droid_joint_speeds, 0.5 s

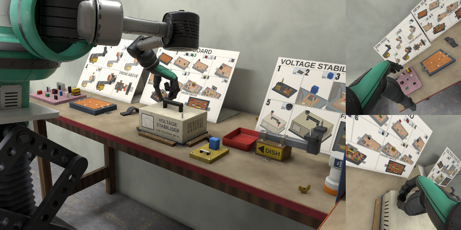R joints 91 29 -100 98 44 -85 106, 554 -84 833, 1 0 -100, 87 -49 1, 18, tips 16 30 124, 24 63 125, 6 64 125, -10 40 62, -21 40 56. L joints -2 46 45 125 61 -98 1, 389 452 981, 0 0 -100, -100 0 0, 96, tips 15 12 123, 21 -106 124, 4 -106 125, -13 -107 122, -28 -104 102. Torso joints 228. Base. Camera -419 -915 1192, 73 60 -32, 64 -77 1

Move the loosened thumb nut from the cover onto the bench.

[0.23, 0.43, -0.27, 0.08, 0.56, 1.40, -2.01, 0.96, -0.002, 0.002, 0.000, 0.000, 0.000, 0.000, 0.000, 0.000, 0.000, -0.001, 0.001, -0.005, -0.001, 0.002, -0.007, 0.00, 0.00, 0.01, 0.00, 0.01, 0.00, 0.00, 0.00, 0.000, 0.000, 0.000, 0.000, 0.000, 0.000, 0.000, 0.000, 0.000, 0.000, 0.000, 0.000, 0.000, 0.000, 0.000, -0.002, 0.000, 0.000, 0.000]
